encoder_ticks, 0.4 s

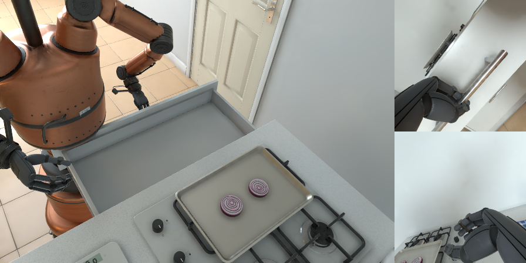R joints 17 40 5 115 -51 -46 78, 572 -104 1245, 31 90 -32, 95 -32 2, 26, tips 13 20 104, 18 59 105, 3 58 105, -10 60 102. L joints 74 99 -30 99 -61 -96 -24, 110 328 795, 38 0 -93, -93 -1 -38, 0, tips 12 -38 103, 18 -43 104, 3 -39 103, -10 -43 101. Torso joints 359. Camera 1034 -136 1839, -50 44 -74, 58 81 9
2237,2501,2106,3360,1471,1525,2931,26,13,20,104,18,59,105,3,58,105,-10,60,102,2887,3178,1703,3171,1349,951,1780,0,12,-38,103,18,-43,104,3,-39,103,-10,-43,101,359

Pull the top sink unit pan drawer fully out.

2238,2500,2105,3362,1471,1523,2930,27,13,19,104,18,58,105,3,59,105,-10,60,102,2898,3176,1691,3176,1339,938,1775,0,19,-73,78,16,-20,92,4,-31,98,-10,-39,99,359
